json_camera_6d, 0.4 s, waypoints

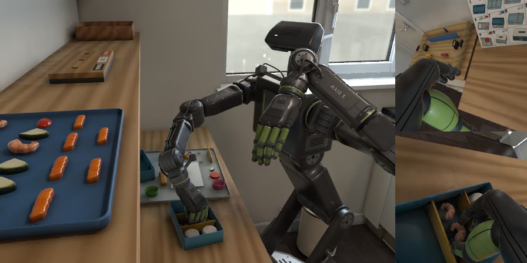R -11 295 1111, -11 88 46, 82 34 -45, 14, tips 15 26 124, 15 67 125, 7 43 70, -10 41 62, -21 39 56. L 177 44 820, 1 92 40, 64 -31 70, 96, tips 15 12 123, 21 -106 124, 4 -106 125, -13 -107 122, -28 -104 102. Base. Camera 740, 0 -92 -40
{"right": {"position": [-0.011, 0.295, 1.111], "rotation": [0.555, -0.331, 0.763, 0.825, 0.339, -0.453], "gripper": 0.014, "thumb": [0.015, 0.026, 0.124], "index": [0.015, 0.067, 0.125], "middle": [0.007, 0.043, 0.070], "ring": [-0.010, 0.041, 0.062], "little": [-0.021, 0.039, 0.056]}, "left": {"position": [0.177, 0.044, 0.820], "rotation": [-0.769, -0.248, 0.589, 0.639, -0.308, 0.705], "gripper": 0.096, "thumb": [0.015, 0.012, 0.123], "index": [0.021, -0.106, 0.124], "middle": [0.004, -0.106, 0.125], "ring": [-0.013, -0.107, 0.122], "little": [-0.028, -0.104, 0.102]}, "base": [0.000, 0.000, 0.000]}

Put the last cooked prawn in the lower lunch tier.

{"right": {"position": [-0.012, 0.300, 1.114], "rotation": [0.555, -0.329, 0.764, 0.825, 0.338, -0.453], "gripper": 0.000, "thumb": [0.014, 0.029, 0.124], "index": [0.015, 0.064, 0.125], "middle": [0.007, 0.043, 0.070], "ring": [-0.010, 0.041, 0.062], "little": [-0.021, 0.039, 0.056]}, "left": {"position": [0.177, 0.044, 0.820], "rotation": [-0.769, -0.246, 0.590, 0.639, -0.307, 0.705], "gripper": 0.096, "thumb": [0.015, 0.012, 0.123], "index": [0.021, -0.106, 0.124], "middle": [0.004, -0.106, 0.125], "ring": [-0.013, -0.107, 0.122], "little": [-0.028, -0.104, 0.102]}, "base": [0.000, 0.000, 0.000]}
